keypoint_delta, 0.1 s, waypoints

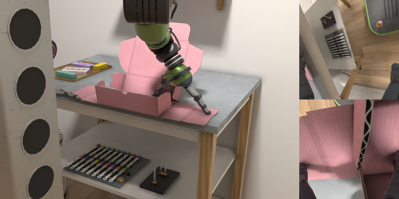R 99 412 1063, 4 100 7, -86 0 52, 126, tips 0 -103 127, 12 103 128, -12 102 128. L -310 449 1062, 29 91 28, -72 40 -56, 126, tips 0 103 127, 12 -101 130, -12 -102 129. Base. Camera 1170, 1 34 94, 100 -2 0

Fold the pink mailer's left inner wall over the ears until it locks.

R499510499502497494504504497t500505504i500491507m500499500 L522530491519500485438498554t500500499i500498499m500500499 B499500500
